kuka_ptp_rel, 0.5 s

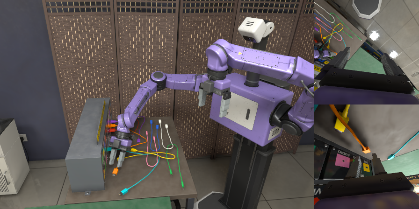R joints 96 44 66 77 -69 -44 11, 686 -238 52, 48 28 -83, -50 86 0, 35. L joints 151 23 65 88 5 -120 97, 417 74 409, 0 0 -100, 0 100 0, 94. Torso joints 751. Camera 1051 575 821, -53 -71 -46, -81 59 1

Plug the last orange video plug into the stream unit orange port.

R: PTP_REL {A1 -3.00, A2 -5.49, A3 0.44, A4 -6.65, A5 0.57, A6 -5.65, A7 6.07}
L: PTP_REL {A1 -0.17, A2 0.17, A3 0.07, A4 0.64, A5 -0.58, A6 0.66, A7 -0.05}
SET_torso({t1 3.5})
